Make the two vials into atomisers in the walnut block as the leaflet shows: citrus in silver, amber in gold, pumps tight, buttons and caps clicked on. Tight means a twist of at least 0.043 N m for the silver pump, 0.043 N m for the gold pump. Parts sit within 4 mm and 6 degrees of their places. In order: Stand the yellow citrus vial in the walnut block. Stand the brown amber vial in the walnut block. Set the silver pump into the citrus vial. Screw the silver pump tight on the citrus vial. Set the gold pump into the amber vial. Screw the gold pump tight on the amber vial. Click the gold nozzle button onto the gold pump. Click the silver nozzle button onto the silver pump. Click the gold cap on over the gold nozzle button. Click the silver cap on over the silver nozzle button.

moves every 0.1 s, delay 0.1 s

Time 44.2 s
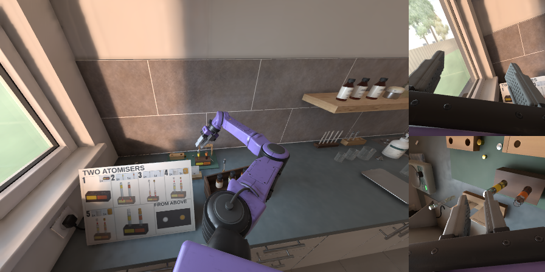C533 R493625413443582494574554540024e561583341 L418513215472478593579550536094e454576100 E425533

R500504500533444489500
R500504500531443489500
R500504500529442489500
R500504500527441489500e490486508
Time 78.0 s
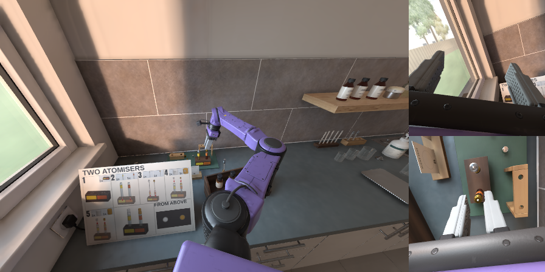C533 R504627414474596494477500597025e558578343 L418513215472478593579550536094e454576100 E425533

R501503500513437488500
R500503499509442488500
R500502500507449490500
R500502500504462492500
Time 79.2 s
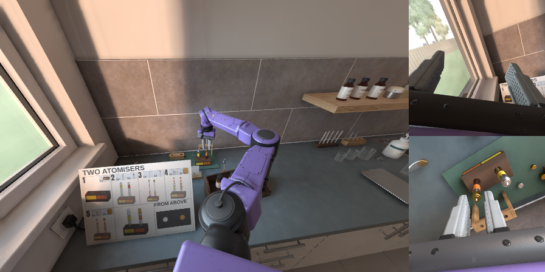C533 R505630414500600500403500522025e554572346 L418513215472478593579550536094e454576100 E425533

R500513500
R500511500
R500507500500500500476
hold
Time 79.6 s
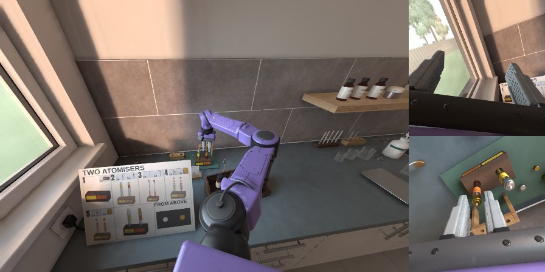C533 R505634414500600500403500522022e554573346 L418513215472478593579550536094e454576100 E425533

R500501500
hold
R500502500
R500504500
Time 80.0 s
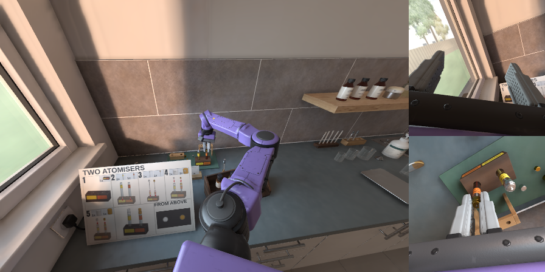C533 R505634414500600500403500522013e554573346 L418513215472478593579550536094e454576100 E425533

R500505500500504500500
R500506500500523500500e500500500
R500506500500546500500e500503501
R500506501499564500500e500503500
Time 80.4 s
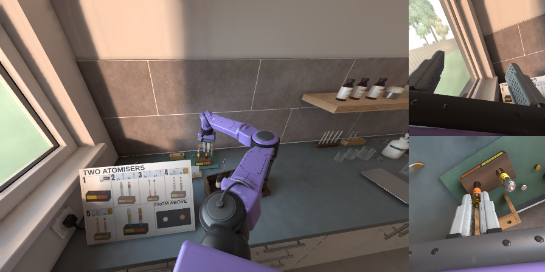C533 R505634415499600501406499534013e554573347 L418513215472477593579550536094e454576101 E425533

R500506501499572500500
R500506501499574500500
R500506501499575500500
R500506501499575500500
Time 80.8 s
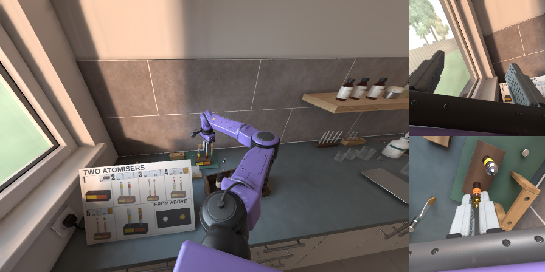C533 R505634415500600501449499586013e554574347 L418513215472477593579550536094e454576101 E425533

R500506501499575500500
R501506501499574500500
R501506501499574500500
R501506501499574500500e501508500
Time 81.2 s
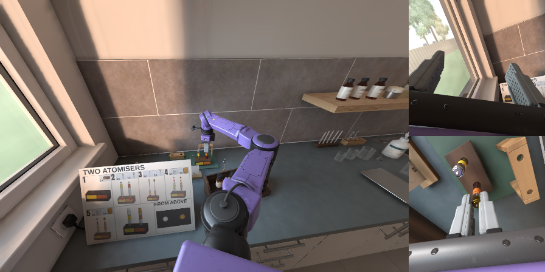C533 R505634415499600501540500592013e554578347 L418513215472477593579550536094e454576101 E425533

R501506501499575500500e501507500
R500506501499575500500e500506500
R500506501499575500500
R500506500499574500500
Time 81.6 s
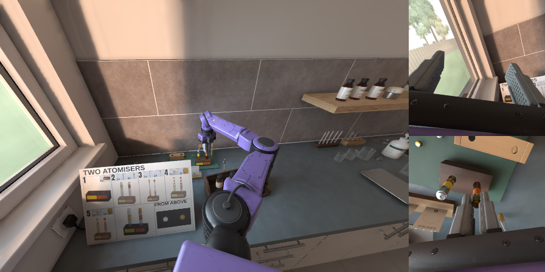C533 R505634415499600501595501531013e554581347 L418513215472477593579550536094e454576101 E425533

R500506501499574500500
R501506501499574500500
R501506501498575500500
R501506501499575500500
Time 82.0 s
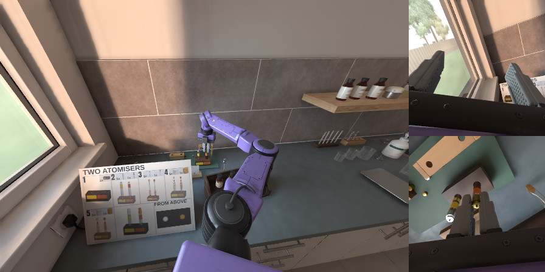C533 R505634415499600501587501450013e554584347 L418513215472477593579550536094e454576101 E425533

R501506501499575500500
R500506501499575500500
R501506501499575500500e498511500
R501506501499575500500e498510500
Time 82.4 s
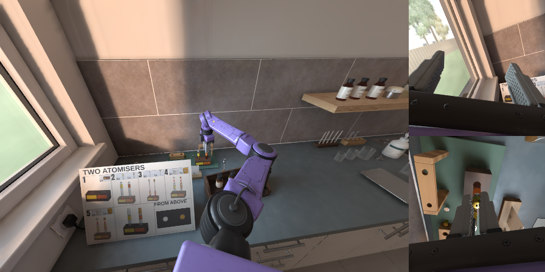C533 R505634415499600501520501402013e554588347 L418513215472477593579550536094e454576101 E425533

R501506501499574500500
R501506501499574500500
R501506501498574500500
R501505501499575500500
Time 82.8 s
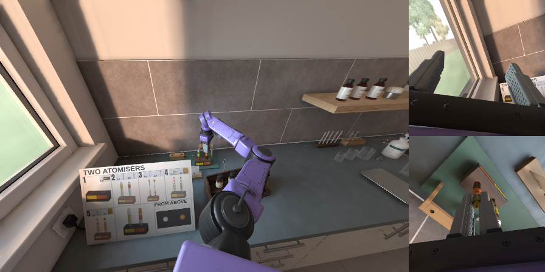C533 R505634415500600501440501420013e553592347 L418513215472477593579550536094e454576101 E425533

R500505500499571500500
R500503500499552500500
R500501500499529500511
hold
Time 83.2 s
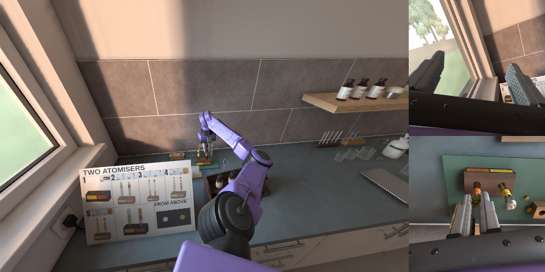C533 R505634415500600501402500480014e552595347 L418513215472477593579550536094e454576101 E425533

hold
hold
R500499499500496501500
R500499500500476500500
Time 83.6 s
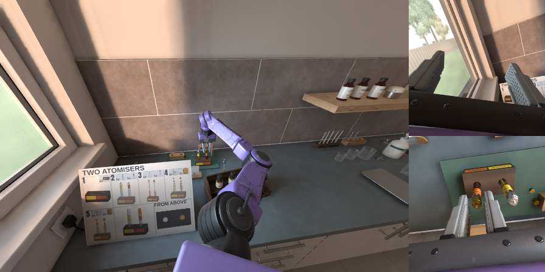C533 R505635414500600500401500485024e552595346 L418513215472478593579550536094e454576100 E425533

R501500500500454500500
R501500501500436500500e505486499
R500500500500429500500
R500500500500427500500
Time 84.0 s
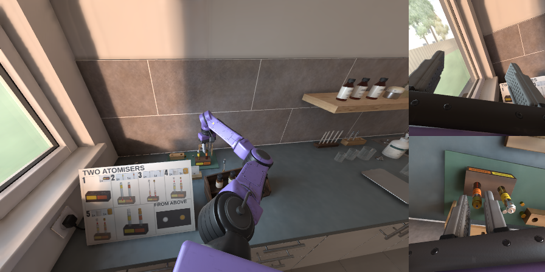C533 R505635414500600500421499439024e553592346 L418513215472478593579550536094e454576100 E425533

R500500500501426500500
R500500500501426500500
R500500500501426500500
R500500500500426500500
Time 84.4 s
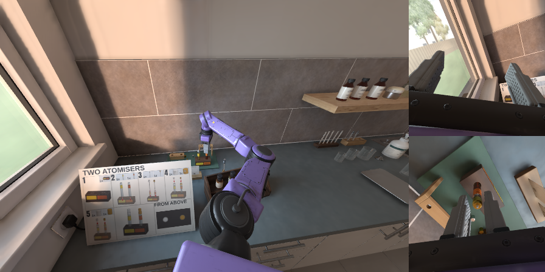C533 R505635414500600500493500400024e554588346 L418513215472478593579550536094e454576100 E425533

R500500500500426500500
R500500500500427500500e502485500
R500500500501427500500
R500500500501427500500
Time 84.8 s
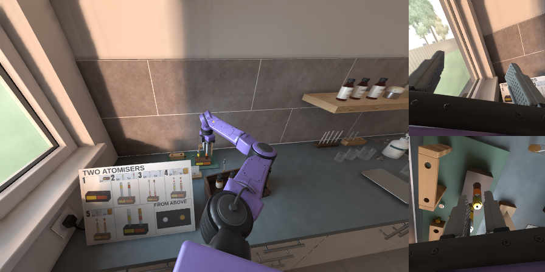C533 R505635414500600500562500421024e554586346 L418513215472478593579550536094e454576100 E425533

R500499500500426500500
R500499499500426500500
R500500500500426500500
R500500500500427500500
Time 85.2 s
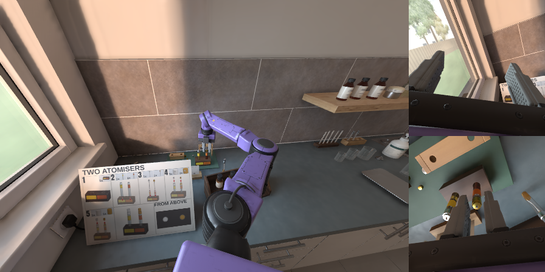C533 R505634414500600500600500504024e554581346 L418513215472478593579550536094e454576100 E425533

R500500500500427500500
R500500500501427500500
R500500499500426501500
R500500500500426501500e501489498
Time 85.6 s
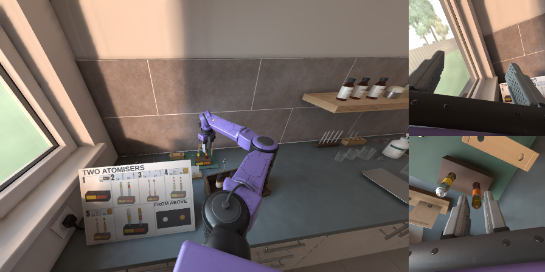C533 R505634414500600500564500577024e554578346 L418513215472478593579550536094e454576100 E425533

R500500500500430500500
R501500500500450500500
R500500500500472500500
hold
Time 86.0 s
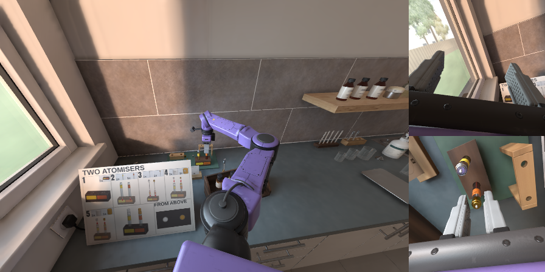C533 R505635414500600500497500600024e554576346 L418513215472478593579550536094e454576100 E425533

R500500500
hold
hold
hold
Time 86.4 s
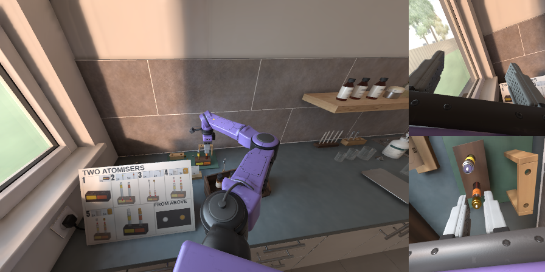C533 R505635414500600500492500600024e554576346 L418513215472478593579550536094e454576100 E425533

R500500499500501500476
hold
hold
hold
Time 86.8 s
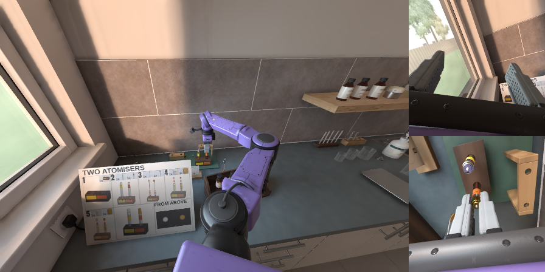C533 R505635414500600500493500600013e554576346 L418513215472478593579550536094e454576100 E425533

hold
R499502500
R499504500500503500500
R498505500500521499500
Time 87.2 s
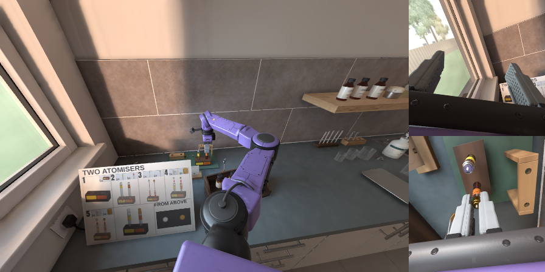C533 R505635414500600500493500600013e554576346 L418513215472478593579550536094e454576100 E425533

R497507500501543498500
R496507500501560498500
R495507500501567497500
R495507500501569498500
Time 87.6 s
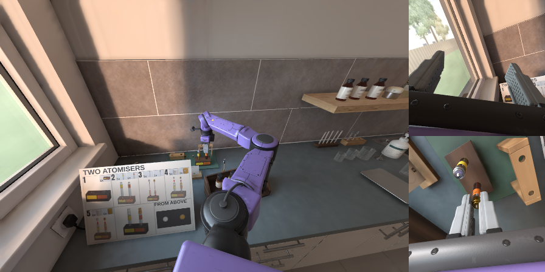C533 R504635415502600501539498592013e553578348 L418513215472477593579550536094e454576101 E425533

R494507500502569498500
R495507500502569499500e497506502
R496507500502569500500e498505503
R497507500502569501500
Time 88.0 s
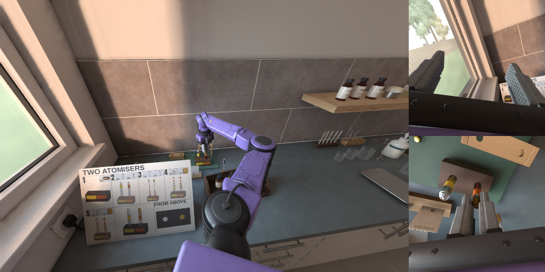C533 R503635415505600502592495538013e552580348 L418513215472477593579550536094e454576101 E425533

R497506500502570501500
R497506500502570501500
R497506500502570501500
R497506500502569501500
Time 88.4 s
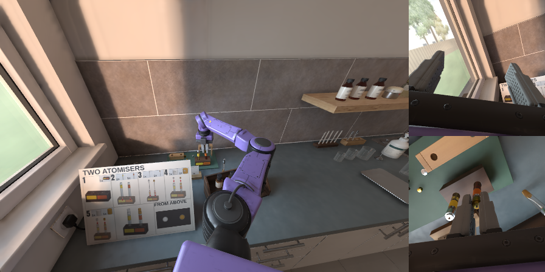C533 R503635414505600501592496461013e552583348 L418513215472477593579550536094e454576101 E425533

R497506500503569501500
R497506500503569501500
R497506500503569501500
R497506500502569502500e499509500
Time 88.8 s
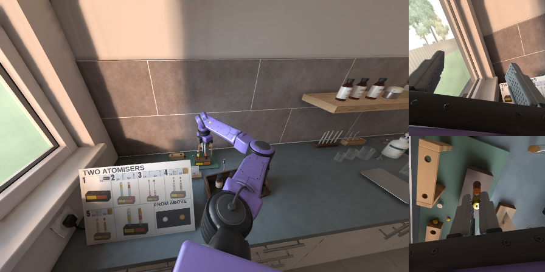C533 R503635414505600502538500408013e551586348 L418513215472477593579550536094e454576101 E425533

R497506500502569502500
R497506500502570502500
R497506500502570501500
R497506500502570501500
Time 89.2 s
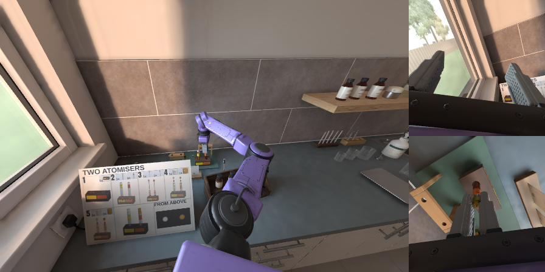C533 R503635414505600502462503408013e551589348 L418513215472477593579550536094e454576101 E425533

R497506500502566501500
R498506500501548501500
R498506500500527501500
hold
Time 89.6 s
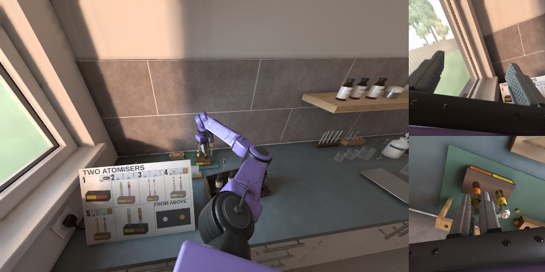C533 R503635415506600502413506452014e550592348 L418513215472477593579550536094e454576101 E425533

hold
hold
hold
hold
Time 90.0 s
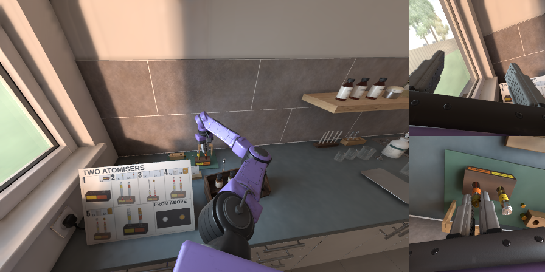C533 R503635415506600502410506456013e550592348 L418513215472477593579550536094e454576101 E425533

hold
hold
hold
hold
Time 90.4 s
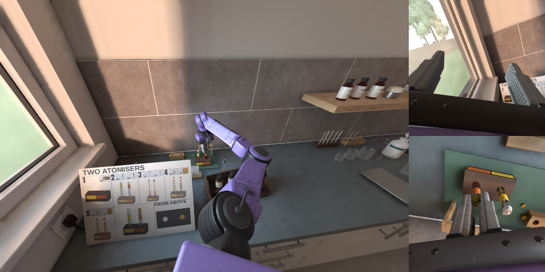C533 R503635415505600502410506456013e550592348 L418513215472477593579550536094e454576101 E425533

R502503500498500504500
R506500501498500506511
R506499501498500506500
hold
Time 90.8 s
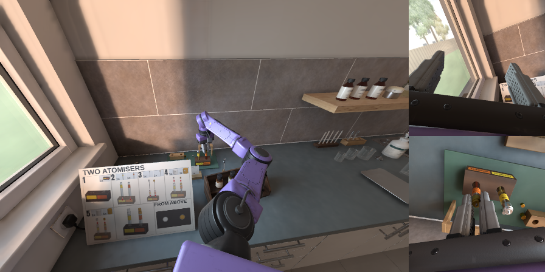C533 R504635414502600501410502456024e552593347 L418513215472478593579550536094e454576100 E425533

hold
R501498499
R500492499
R498484500500499500500
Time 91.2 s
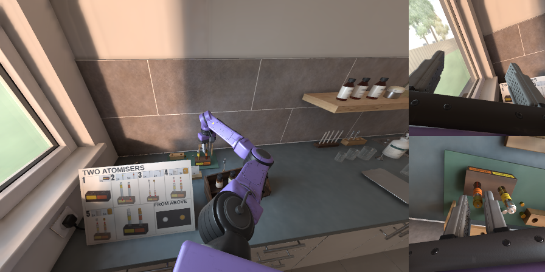C533 R505635414500600500410500456024e552593346 L418513215472478593579550536094e454576100 E425533

R489474503500495500500
R476471505500489500500
R457485509500480500500
R442506512500473500500
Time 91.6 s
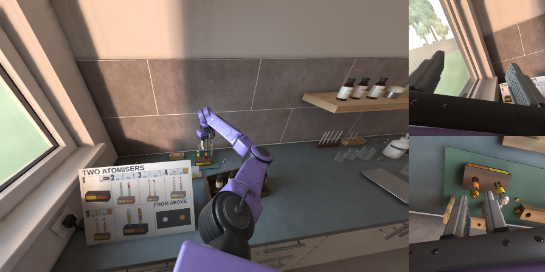C533 R501627415500600500414500450024e548589350 L418513215472478593579550536094e454576100 E425533

R433525515500470500500
R434533515501470500500
R446540513501475501500
R461544508501482501500
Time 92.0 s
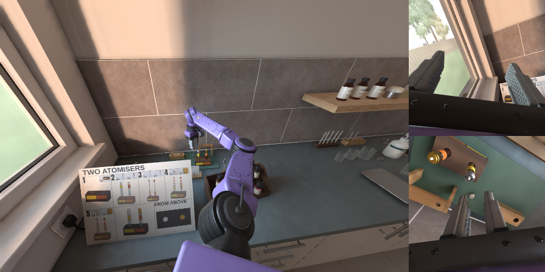C533 R480634420500600499435500424024e532584357 L418513215472478593579550536094e455576100 E425533

R478547504501490501500
R490546502
R498538501
R500528501
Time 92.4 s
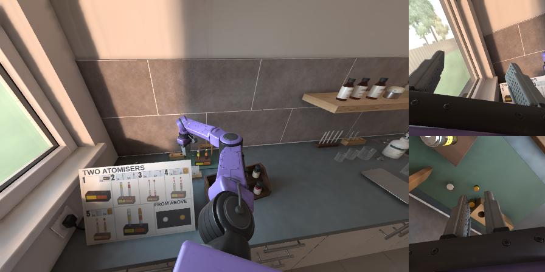C533 R472649422500600500445500417024e526583359 L418513215472478593579550536094e454576100 E425533

R500516500
R500507500
hold
hold
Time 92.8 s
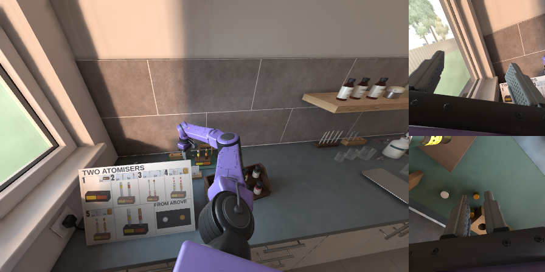C533 R472654422500600500445500417024e525583359 L418513215472478593579550536094e454576100 E425533

hold
hold
hold
R501506500
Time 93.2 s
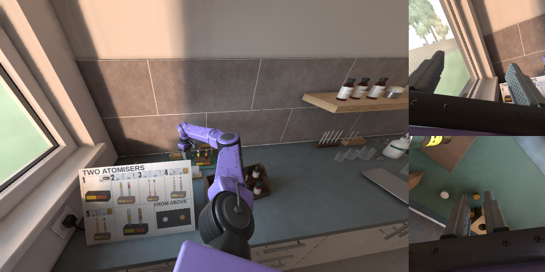C533 R472654422500600500444500417024e525583359 L418513215472478593579550536094e454576100 E425533

R501511500
R502514500
R501513500
hold
